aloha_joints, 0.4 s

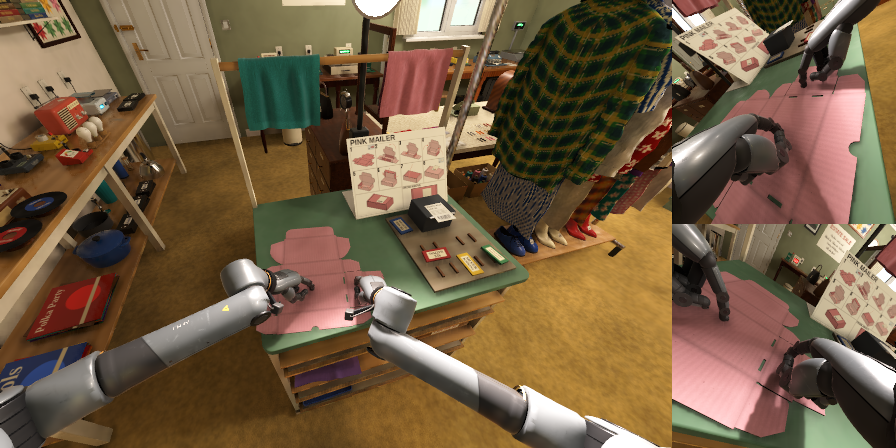R joints 5 38 -48 114 -6 -62 66, 490 -122 806, 7 9 -99, 100 -4 7, 0, tips 35 77 95, 30 110 120, 6 40 65, -13 38 60. L joints 28 48 -58 109 38 -49 27, 508 72 813, -9 -5 -99, -78 63 4, 0, tips 35 -77 94, 30 -111 120, 6 -40 65, -13 -38 60. Torso joints 694. Base. Head -6 43. Camera 129 -8 1454, 73 -7 -68, -10 -100 0
[0.483, 0.833, -1.008, 1.909, 0.669, -0.850, 0.469, 0.00, 0.035, -0.077, 0.094, 0.030, -0.111, 0.120, 0.006, -0.040, 0.065, -0.013, -0.038, 0.060, 0.086, 0.666, -0.831, 1.983, -0.099, -1.080, 1.159, 0.00, 0.035, 0.077, 0.095, 0.030, 0.110, 0.120, 0.006, 0.040, 0.065, -0.013, 0.038, 0.060, 0.694, 0.000, 0.000, 0.000, -0.099, 0.750]

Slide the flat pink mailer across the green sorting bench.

[0.426, 0.974, -0.998, 1.997, 0.765, -0.814, 0.381, 0.00, 0.035, -0.076, 0.095, 0.030, -0.109, 0.121, 0.006, -0.040, 0.065, -0.013, -0.038, 0.060, 0.057, 0.559, -0.915, 1.998, -0.212, -1.205, 1.213, 0.00, 0.035, 0.077, 0.094, 0.029, 0.110, 0.121, 0.006, 0.040, 0.065, -0.013, 0.038, 0.060, 0.693, 0.000, 0.000, -0.002, -0.097, 0.750]
